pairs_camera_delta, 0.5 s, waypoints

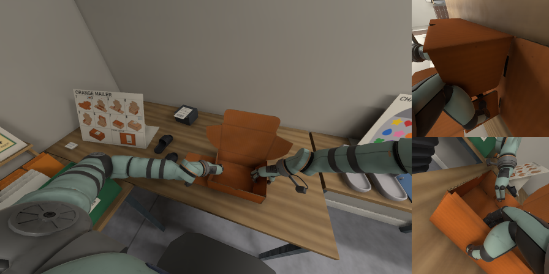R 237 193 593, 2 70 71, -95 -21 24, 30, tips 13 20 104, 17 61 105, 4 64 105. L 52 135 665, 15 -12 98, -97 -20 13, 0, tips 13 -30 91, 16 -41 92, 6 -39 51. Base. Camera 1424, -2 -70 -71

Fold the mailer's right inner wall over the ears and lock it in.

R: position x=+7 y=+4 z=+3 rotation rx=+0.2 ry=-0.2 rz=+0.2 grip=-25 thumb thumb_x=+0 thumb_y=+16 thumb_z=-4 index index_x=+0 index_y=-15 index_z=-3 middle middle_x=+0 middle_y=-9 middle_z=-1 | L: position x=-1 y=+3 z=+6 rotation rx=+0.4 ry=-0.3 rz=-0.3 grip=+1 thumb thumb_x=+5 thumb_y=-22 thumb_z=-16 index index_x=+5 index_y=+17 index_z=-16 middle middle_x=+0 middle_y=+1 middle_z=+2 | base forward=+0 left=+0 turn_left=+0.0
